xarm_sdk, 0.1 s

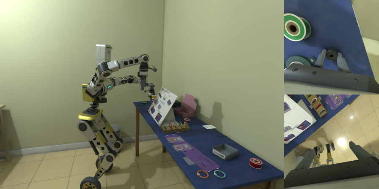R 475 -259 363, 0 0 -100, 0 -100 0, 110. L 461 574 18, 0 1 -100, 32 95 0, 35. Base. Camera 644 -1459 589, -14 96 -23, 99 15 1
right.set_servo_cartesian([474.9, -259.2, 362.5, -180.0, 0.0, 0.0])
right.set_gripper_position(850)
left.set_servo_cartesian([460.7, 573.6, 17.9, 179.8, -0.3, 161.5])
left.set_gripper_position(268)
base.move(0.0, 0.0, 0.0)

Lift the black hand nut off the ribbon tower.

right.set_servo_cartesian([474.8, -259.2, 362.4, -180.0, 0.0, 0.0])
left.set_servo_cartesian([460.0, 573.3, 15.9, 179.8, -0.3, 161.5])
left.set_gripper_position(159)
base.move(-0.1, 0.0, 0.0)
